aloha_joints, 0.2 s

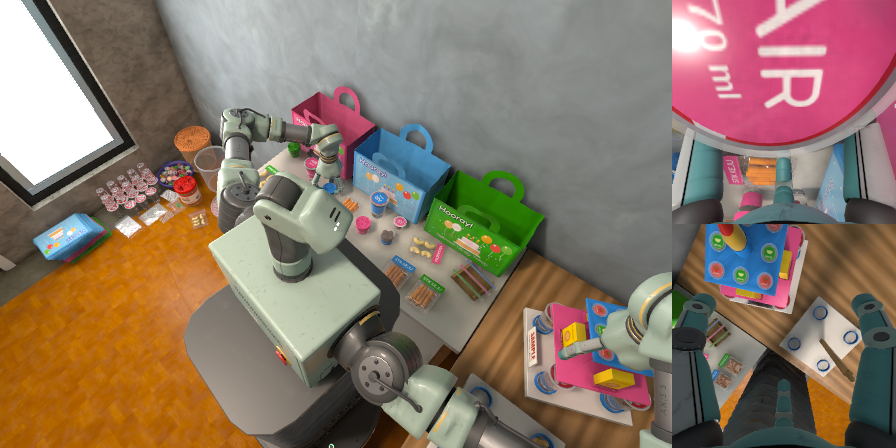R joints 130 80 -94 117 -146 149 -40, 369 -471 376, 24 -18 -95, -95 -26 -19, 142, tips 0 -82 147, 71 41 147, -71 41 147. L joints 69 64 -90 99 -128 87 49, 445 398 14, 0 0 -100, 80 60 0, 44, tips 0 27 146, 28 -16 146, -28 -16 146. Torso joints 321. Base. Camera -115 -270 1033, 38 43 -82, 75 -67 0
[1.200, 1.124, -1.565, 1.731, -2.231, 1.510, 0.848, 0.31, 0.000, 0.027, 0.146, 0.028, -0.016, 0.146, -0.028, -0.016, 0.146, 2.266, 1.399, -1.638, 2.046, -2.542, 2.594, -0.703, 1.00, 0.000, -0.082, 0.147, 0.071, 0.041, 0.147, -0.071, 0.041, 0.147, 0.321, 0.000, 0.000, 0.000]

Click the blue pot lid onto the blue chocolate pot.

[1.243, 1.136, -1.561, 1.782, -2.239, 1.566, 0.858, 0.21, 0.000, 0.002, 0.134, -0.005, 0.002, 0.128, 0.004, 0.003, 0.128, 2.266, 1.399, -1.638, 2.046, -2.542, 2.594, -0.703, 1.00, 0.000, -0.082, 0.147, 0.071, 0.041, 0.147, -0.071, 0.041, 0.147, 0.321, 0.000, 0.000, 0.000]
